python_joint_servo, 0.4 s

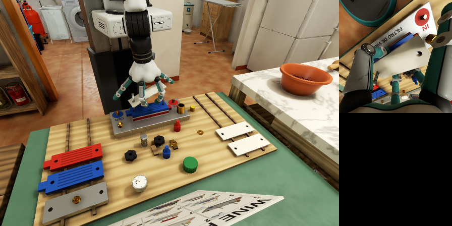R joints 18 30 127 10 25 -16, 440 -101 118, -1 8 -100, 98 -19 -3, 55, tips 0 -36 146, 113 -37 129, 21 28 147, -21 29 147, -112 -37 130. Torso joints 755. Base. Camera 914 -367 481, -61 48 -63, 60 80 3
arm.servo_j([0.311, 0.526, 2.224, 0.182, 0.432, -0.282])
arm.gripper.move(0.055)
arm.move_thumb(0.000, -0.036, 0.146)
arm.move_index(0.113, -0.037, 0.129)
arm.move_middle(0.021, 0.028, 0.147)
arm.move_ring(-0.021, 0.029, 0.147)
arm.move_little(-0.112, -0.037, 0.130)
torso.move(0.755)
base.move(0.000, 0.000, 0.000)

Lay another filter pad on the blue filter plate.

arm.servo_j([0.382, 0.572, 2.152, 0.343, 0.598, -0.561])
arm.gripper.move(0.056)
arm.move_index(0.114, -0.037, 0.128)
arm.move_little(-0.113, -0.037, 0.129)
